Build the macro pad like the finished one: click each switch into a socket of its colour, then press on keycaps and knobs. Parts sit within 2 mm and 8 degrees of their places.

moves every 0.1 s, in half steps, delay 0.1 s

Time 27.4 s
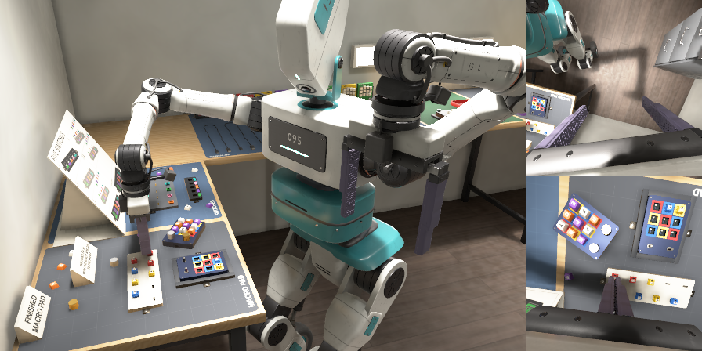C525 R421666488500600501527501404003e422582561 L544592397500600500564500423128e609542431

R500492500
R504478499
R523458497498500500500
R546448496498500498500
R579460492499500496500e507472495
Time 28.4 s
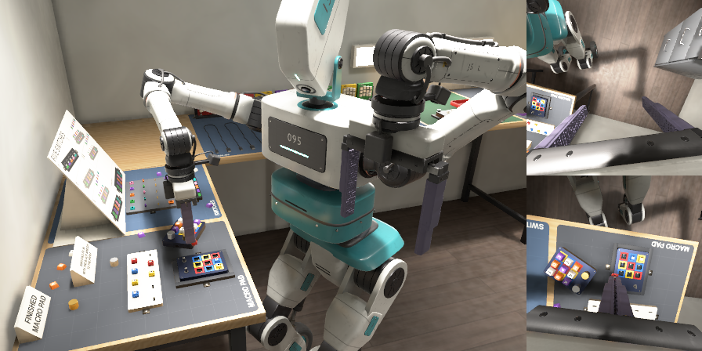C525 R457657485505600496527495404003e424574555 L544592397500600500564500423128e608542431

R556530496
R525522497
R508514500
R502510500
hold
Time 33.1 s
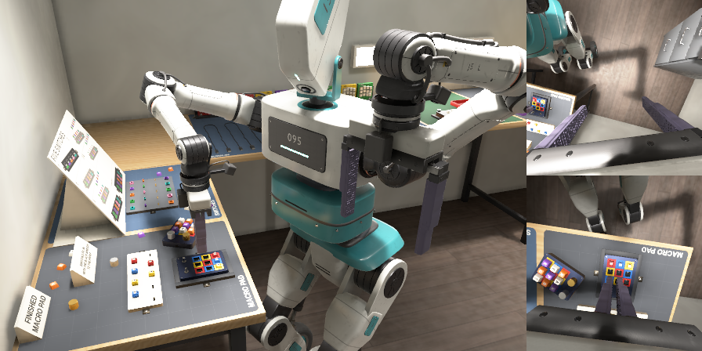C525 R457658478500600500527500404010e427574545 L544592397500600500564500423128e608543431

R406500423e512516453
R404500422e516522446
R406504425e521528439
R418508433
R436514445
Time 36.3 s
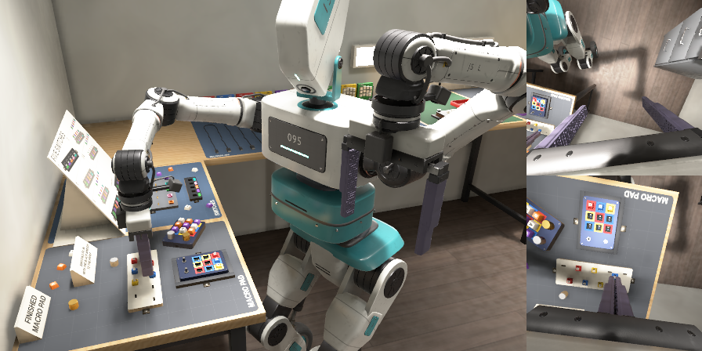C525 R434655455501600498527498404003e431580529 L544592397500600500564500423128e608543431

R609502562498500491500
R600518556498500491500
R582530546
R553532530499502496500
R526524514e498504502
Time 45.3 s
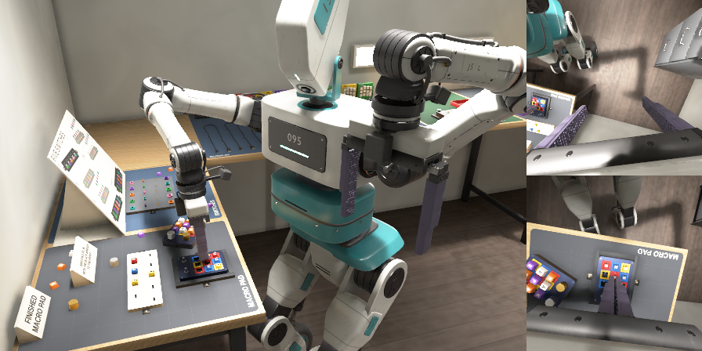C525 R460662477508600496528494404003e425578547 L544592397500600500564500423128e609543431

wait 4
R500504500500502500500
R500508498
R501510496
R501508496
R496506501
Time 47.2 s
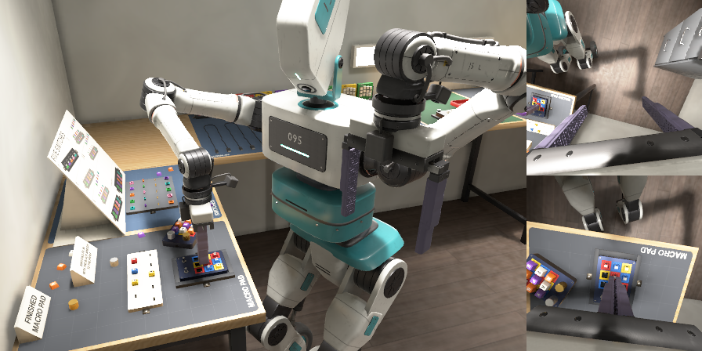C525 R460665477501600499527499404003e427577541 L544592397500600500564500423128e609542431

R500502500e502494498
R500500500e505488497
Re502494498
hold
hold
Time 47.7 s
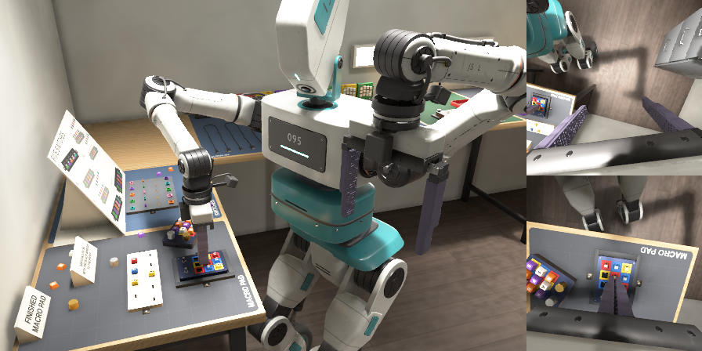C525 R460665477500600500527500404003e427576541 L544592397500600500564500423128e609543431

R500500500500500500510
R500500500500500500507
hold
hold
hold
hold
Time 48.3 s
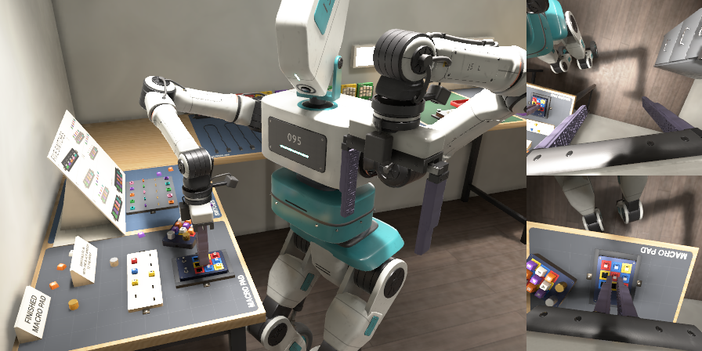C525 R460665477500600500527500404010e427576541 L544592397500600500564500423128e609542431

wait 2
R498488500
R494476499
R473472492
R446476484
R411486475
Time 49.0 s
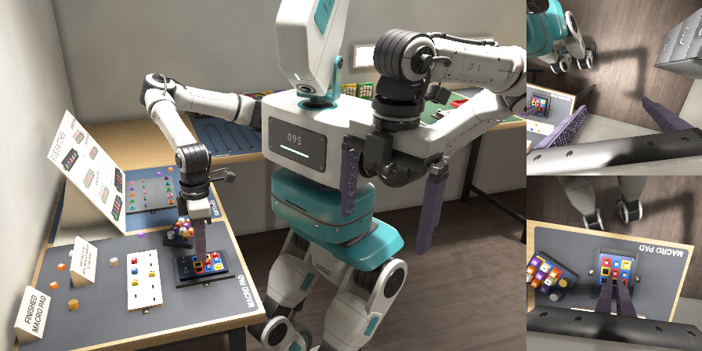C525 R458661476500600500527500404010e427575543 L544592397500600500564500423128e609542431

R388496468500502500500
R390502468
R405504474
R438508483
R471514492
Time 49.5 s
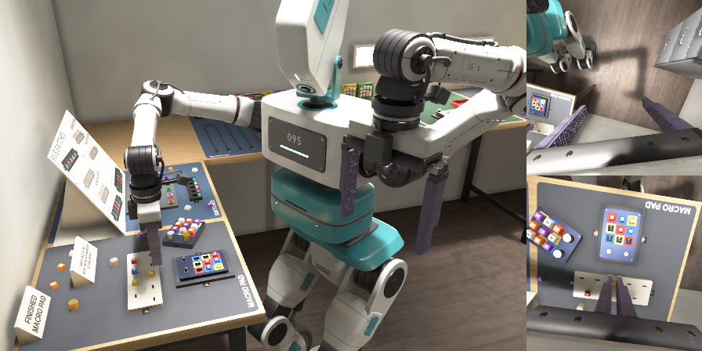C525 R429660468501600500526500404010e426581542 L544592397500600500564500423128e609543431

R491510496
hold
hold
hold
hold
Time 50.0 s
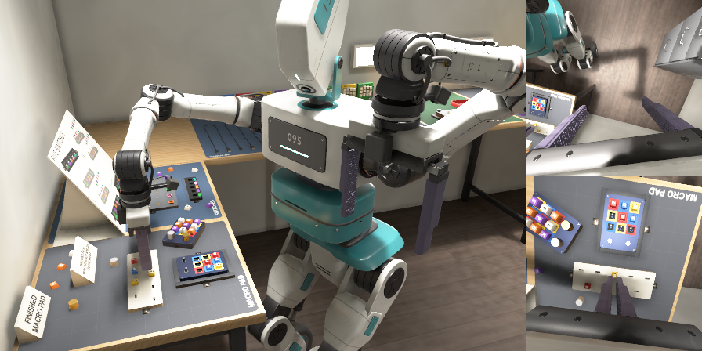C525 R427661467501600500526499404010e426581541 L544592397500600500564500423128e609543431

R500510500e502494498
R498518500500498502500e501500494
R500520498
R500518498
R500512500
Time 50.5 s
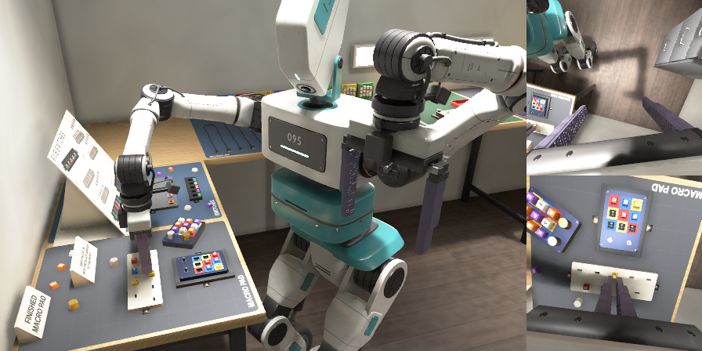C525 R427664467500600499527500404010e426581541 L544592397500600500564500423128e609542431

hold
R500502500
R500502500500500500490
hold
hold
hold
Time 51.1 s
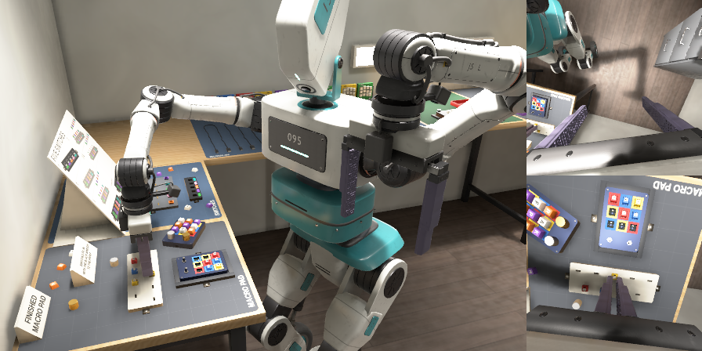C525 R427666467500600499527500404004e426582541 L544592397500600500564500423128e609542431

hold
hold
R502490500
R505476503
R526456512500500498500
R554448526499500496500
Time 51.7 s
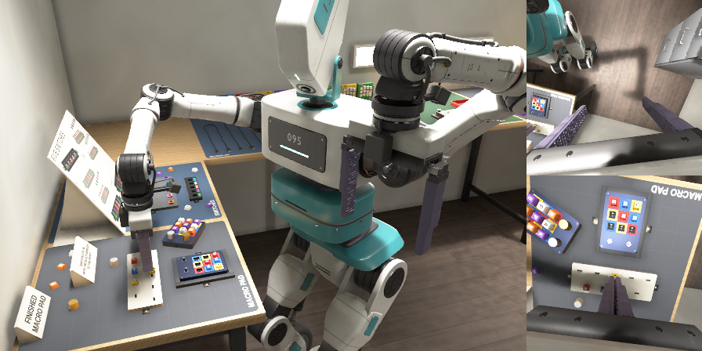C525 R430660468500600499527499404003e426580542 L544592397500600500564500423128e609542431

R583462542497500493500
R605486553496500491500e494480546
R605510553496500491500e494492538
R592526546498500491500e495502523
R559530529
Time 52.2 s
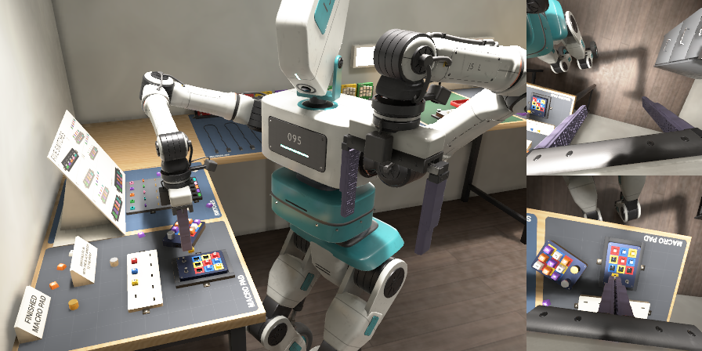C525 R453657480505600496527494404003e425575552 L544592397500600500564500423128e609542431

R528526514501500496500
R509518504
R502510500
R500506500
hold
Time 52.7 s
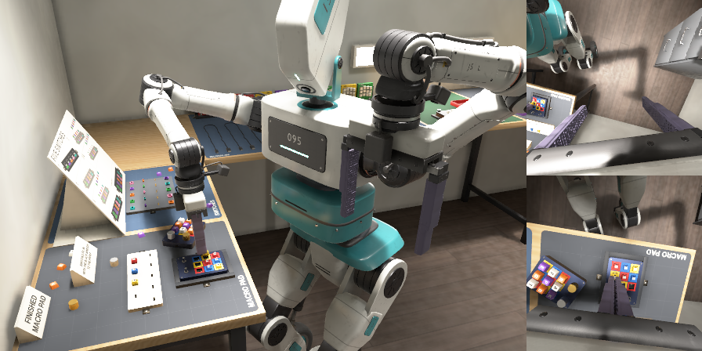C525 R458662483508600496527494404003e424577552 L544592397500600500564500423128e609542431

hold
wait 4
R500504500
R500508498
R503510497
R500508498
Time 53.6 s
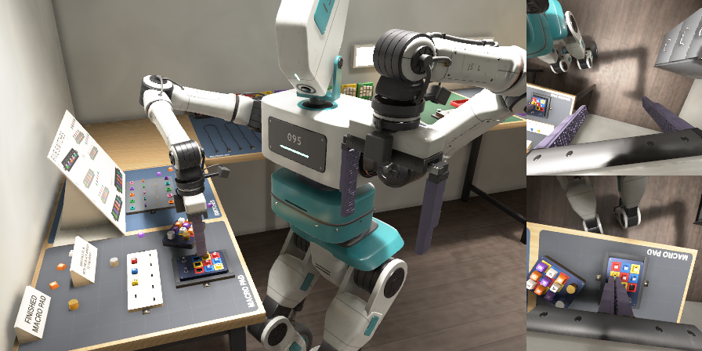C525 R459664482508600496527494404003e424578552 L544592397500600500564500423128e609542431

R495506503
R491504506
R491506506502502502500
R495506503503500507500
R498510502506500511500
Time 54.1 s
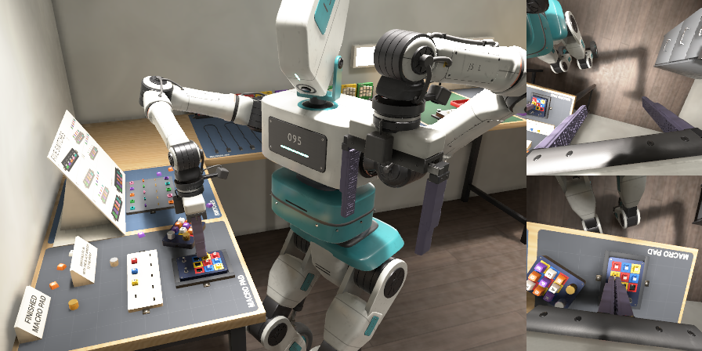C525 R458664483508600495526493404003e424578553 L544592397500600500564500423128e609542431

R498514500507500514500
R500518500506500509500
R500524500
R500526500
R500524500502500500500
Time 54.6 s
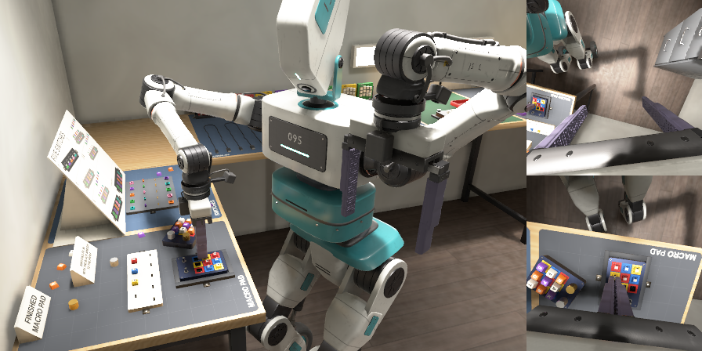C525 R458665483500600499527499404003e425577547 L544592397500600500564500423128e609542431

R500514500
R500502500
R500500500
hold
hold
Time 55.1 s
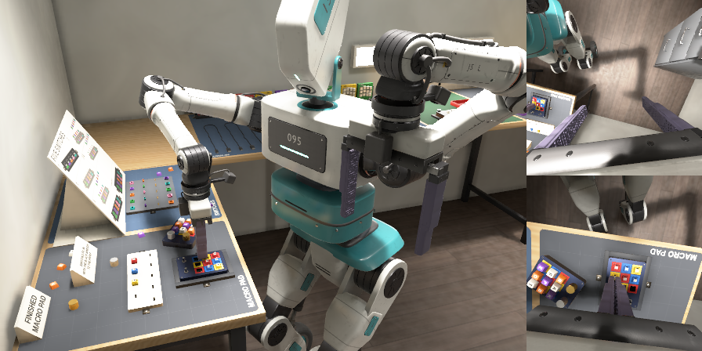C525 R458665483500600500527500404003e425576547 L544592397500600500564500423128e609543431

hold
R500500500500500500510
R500500500500500500507
hold
hold
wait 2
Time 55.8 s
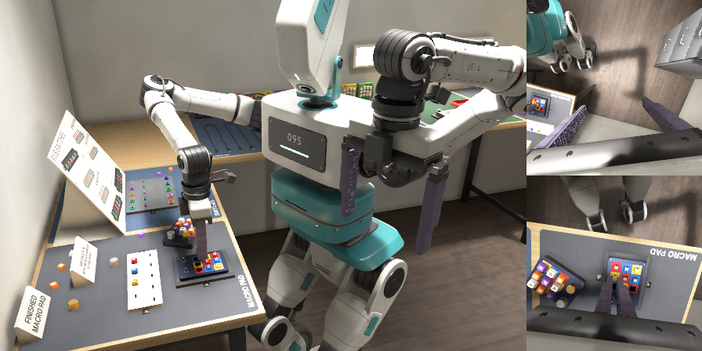C525 R458665483500600500527500404010e425576547 L544592397500600500564500423128e609542431

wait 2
R498490500
R494478499
R476470499
R451472500e499486522
R417482497
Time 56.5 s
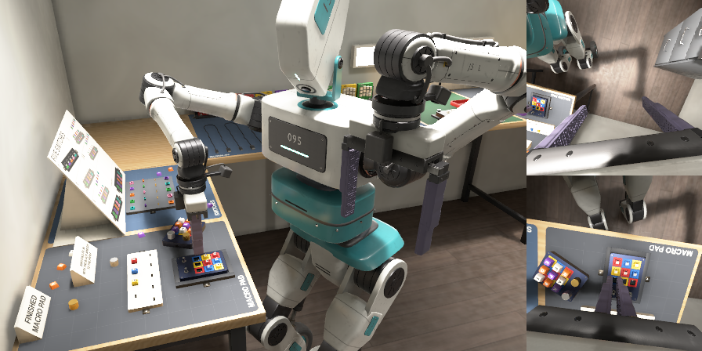C525 R455660482500600500527500404010e425575548 L544592397500600500564500423128e609542431

R391494495
R376502496
R374502496
R388502497
R409504497
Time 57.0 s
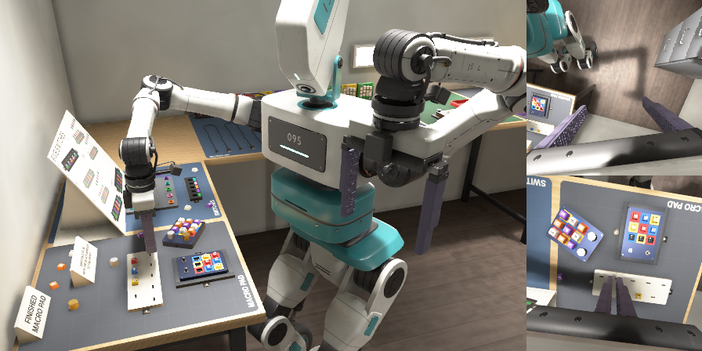C525 R424659481501600500527500404010e423578555 L544592397500600500564500423128e609542431

R444510496
R474516497
R490512498
R498504500500502502500
hold
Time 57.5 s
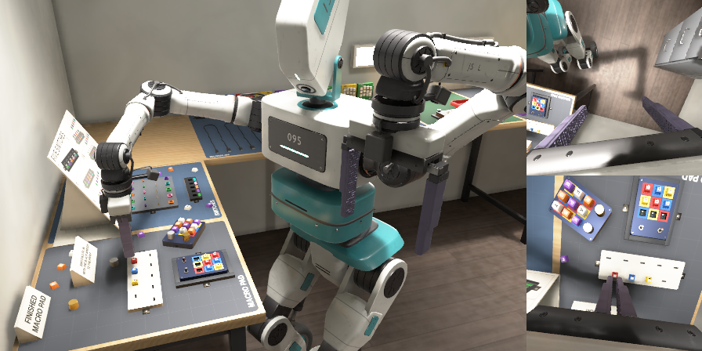C525 R413661480500600500527500404010e422582554 L544592397500600500564500423128e609542431

hold
hold
R498508500
R498516498
R500520498
R500518500e500500498
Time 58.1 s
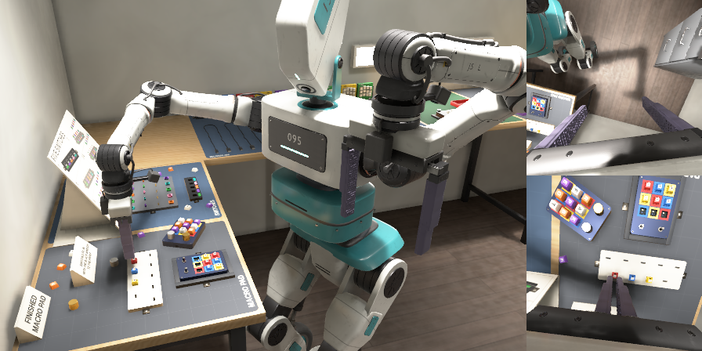C525 R413663480500600500526500403010e422583554 L544592397500600500564500423128e609542431

R500512502
R500504500
hold
R500502500500500500490
hold
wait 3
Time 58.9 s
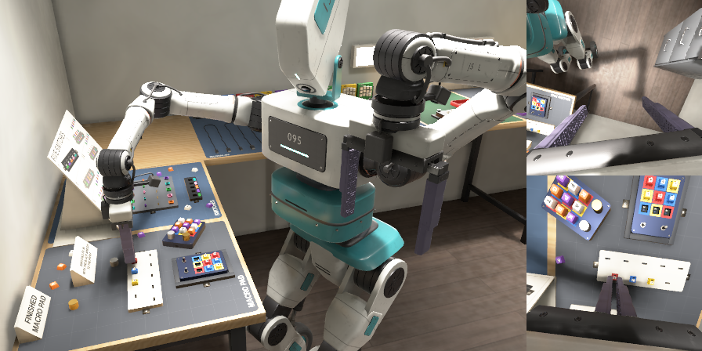C525 R413666480500600500526500403010e422583553 L544592397500600500564500423128e609542431

hold
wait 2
R502492500
R506478499
R522458492
R546446487498500498500
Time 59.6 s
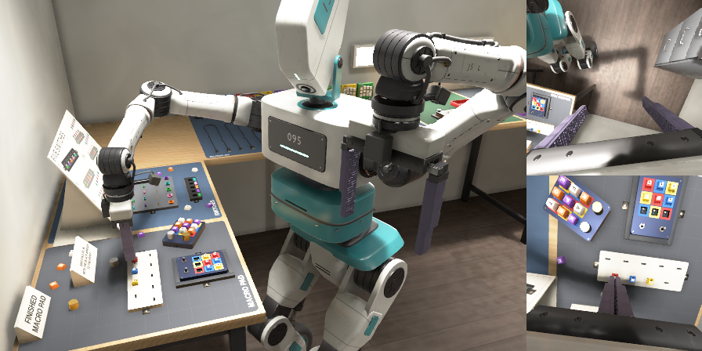C525 R414664480500600500526500403003e423582554 L544592397500600500564500423128e609542431

R578460480497498495500
R602480473497498493500
R617496470497500493500e511484470
R617502468495500493500
R606516474497500493500
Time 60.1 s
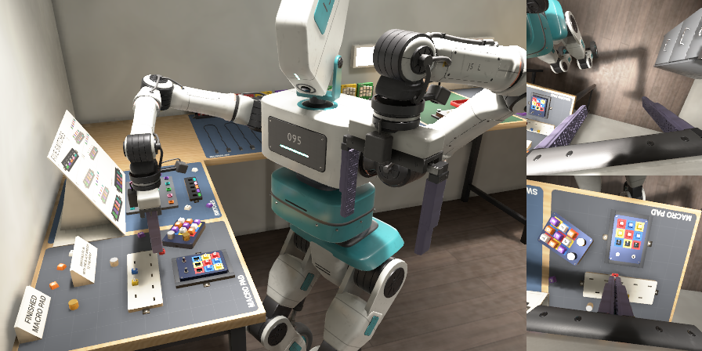C525 R436655474503600498527497404003e425576550 L544592397500600500564500423128e609542431

R588528480497500493500
R554530485
R524522493
R508516500498500498500
R502510500
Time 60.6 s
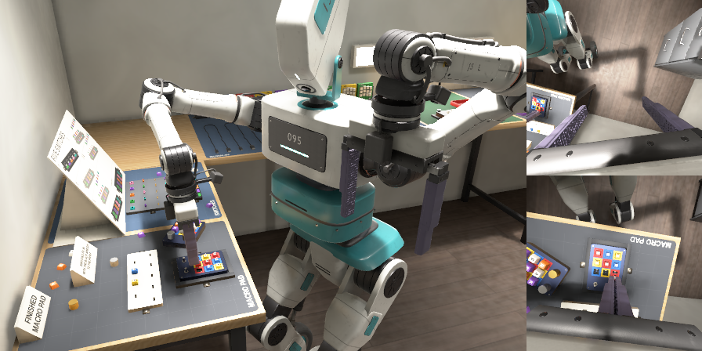C525 R456661470507600496527494404003e426578542 L544592397500600500564500423128e609542431

hold
R498502500
hold
hold
hold
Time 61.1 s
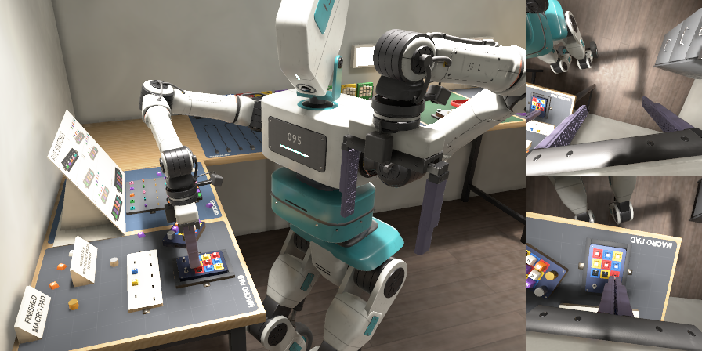C525 R456662470508600495526493404003e426579542 L544592397500600500564500423128e609542431

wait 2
R502504500
R502508498
R502510498
R500508498
R496506501
R489504504
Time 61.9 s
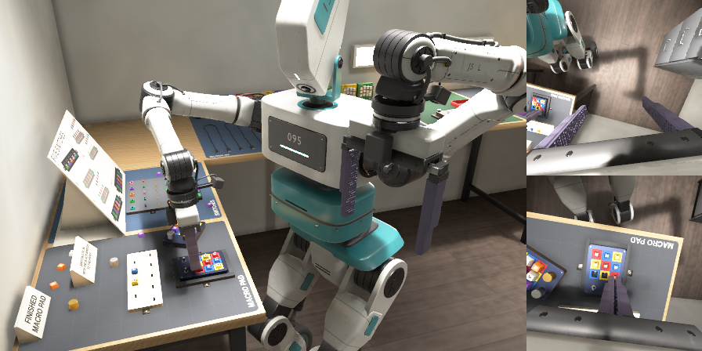C525 R456664469508600495526493404003e426579542 L544592397500600500564500423128e609542431

R489506504503500505500
R493506503505500507500
R496510501506500511500
R498512500505500513500
R500518500506500509500e511494476
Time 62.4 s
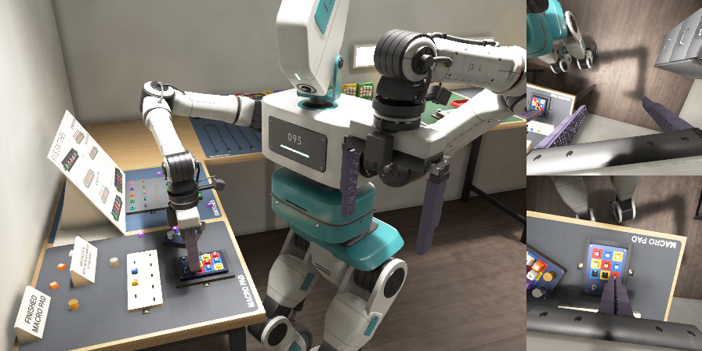C525 R456665469505600497527496404003e427579539 L544592397500600500564500423128e609542431

R500526500e508500481
R500526500502500502500e502508490
R500524500e501506494
R500514500e500502498
R500502500
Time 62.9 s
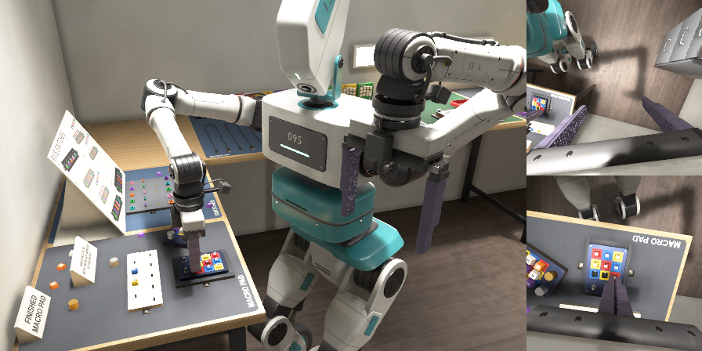C525 R456665469500600500527500404003e429577536 L544592397500600500564500423128e609542431

R500500500
hold
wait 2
R500500500500500500510
R500500500500500500507
hold
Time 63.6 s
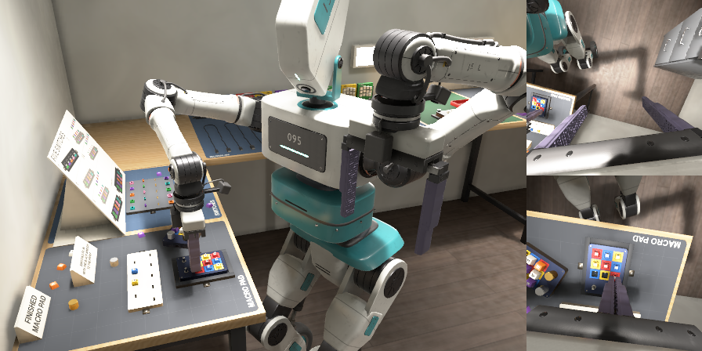C525 R456665469500600500527500404003e429577536 L544592397500600500564500423128e609542431

hold
hold
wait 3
R498490500
R496480499
R483474494
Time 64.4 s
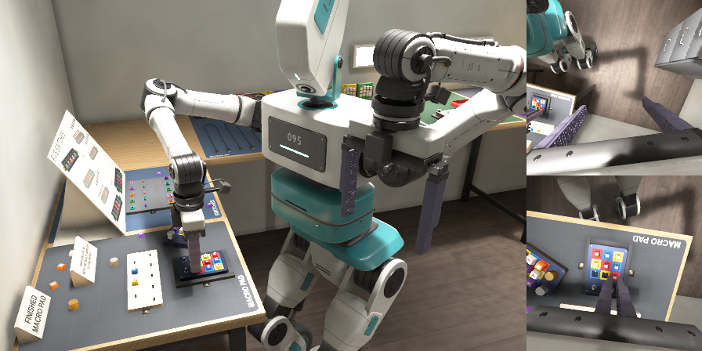C525 R456664469500600500527500404010e429576536 L544592397500600500564500423128e609542431

R463472490
R434482482
R409494476
R393500473
R392502471
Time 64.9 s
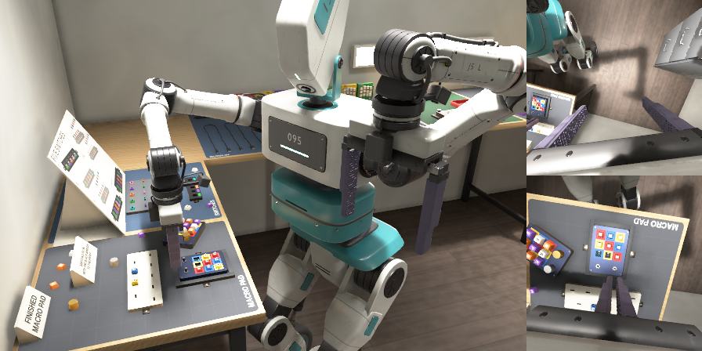C525 R442659465500600500527500404010e428577538 L544592397500600500564500423128e609542431

R405502474
R427504480
R455510488
R479514493
R493510496
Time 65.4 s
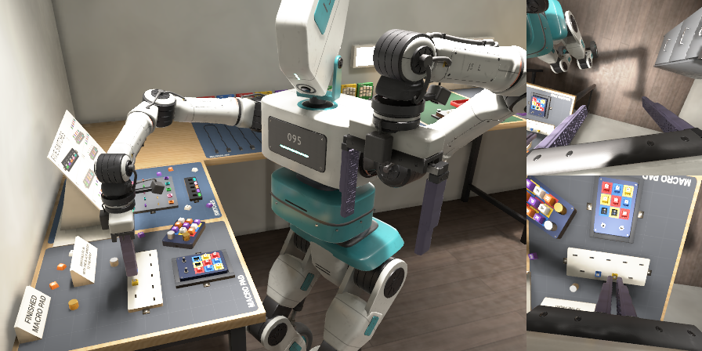C525 R420660459501600500527500404010e429584533 L544592397500600500564500423128e609542431

hold
R500500500
hold
hold
hold
R500508500
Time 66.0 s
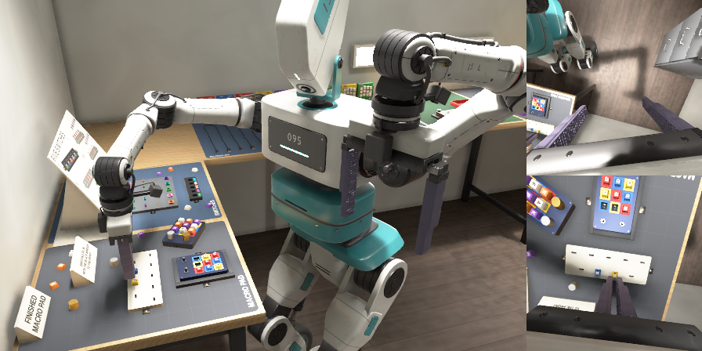C525 R419661459500600500527500404010e429584533 L544592397500600500564500423128e609542431

R500516500e501502496
R500520500e501504496
R500516498e501504496
R500512500
R500506500
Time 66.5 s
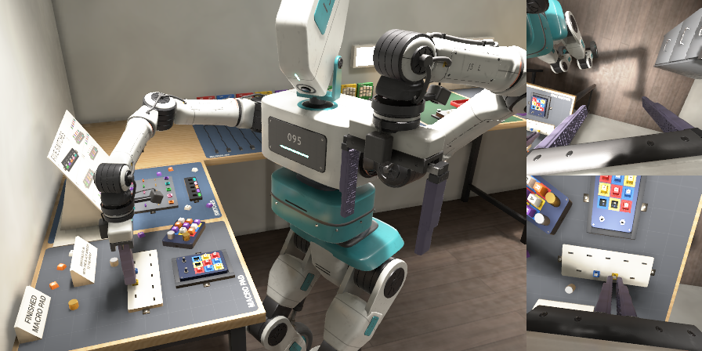C525 R419665459500600500527500404010e429585532 L544592397500600500564500423128e609542431

hold
R500502500500500500490
hold
hold
hold
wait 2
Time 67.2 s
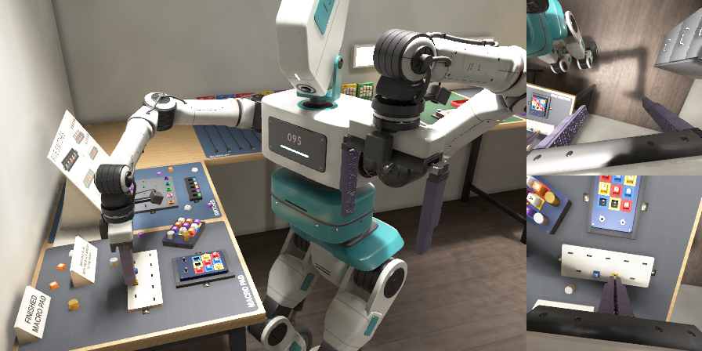C525 R419666459500600500527500404003e429585532 L544592397500600500564500423128e609542431

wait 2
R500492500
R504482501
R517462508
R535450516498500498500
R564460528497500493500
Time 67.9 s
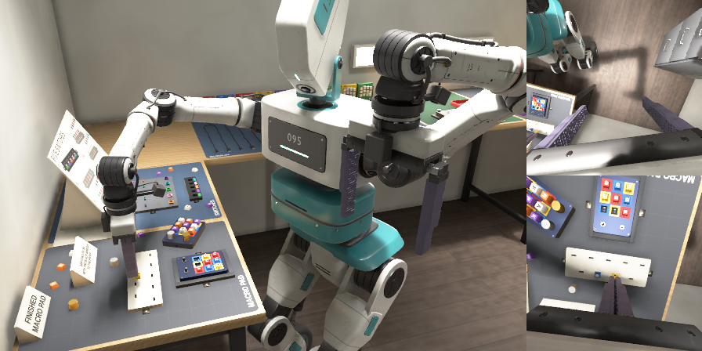C525 R422660460500600500527500404003e429582534 L544592397500600500564500423128e609543431

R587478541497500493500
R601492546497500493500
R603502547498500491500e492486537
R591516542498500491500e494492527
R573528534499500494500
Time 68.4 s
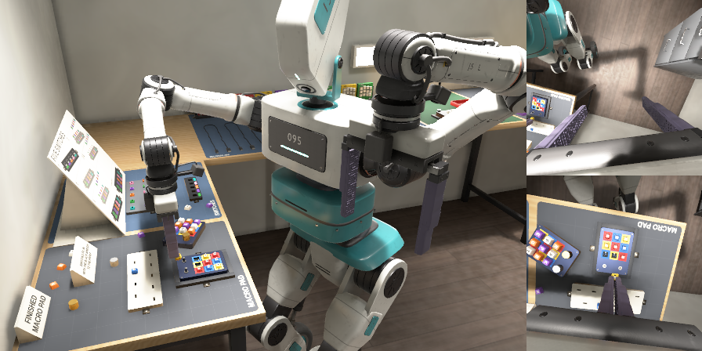C525 R446656472505600496527495404004e426576545 L544592397500600500564500423128e609542431

R545530520499500496500
R521522509
R508514502500500498500
R502508500
R500506500
